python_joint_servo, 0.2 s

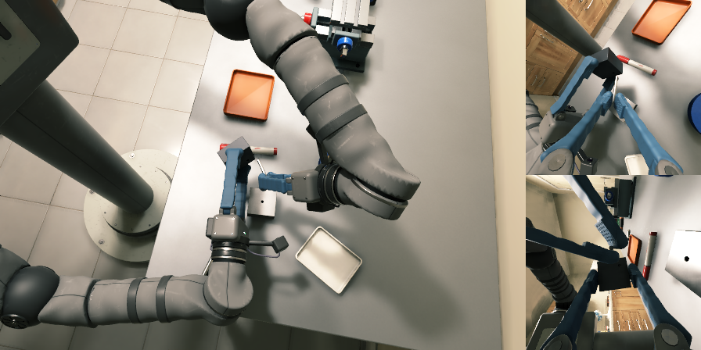R joints 44 9 -43 66 -92 100 -36, 485 118 109, -45 89 -6, 21 3 -98, 59. L joints 90 7 -105 36 -117 150 103, 556 116 117, -63 -7 -77, 53 68 -50, 4. Camera 629 -73 748, -13 29 -95, 86 51 4
right.servo_j([0.765, 0.150, -0.752, 1.144, -1.598, 1.749, -0.634])
right.gripper.move(0.059)
left.servo_j([1.564, 0.128, -1.833, 0.623, -2.045, 2.622, 1.796])
left.gripper.move(0.004)

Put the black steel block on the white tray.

right.servo_j([0.723, 0.126, -0.724, 1.161, -1.572, 1.709, -0.547])
right.gripper.move(0.049)
left.servo_j([1.511, 0.241, -1.669, 0.790, -2.026, 2.514, 2.084])
left.gripper.move(0.000)
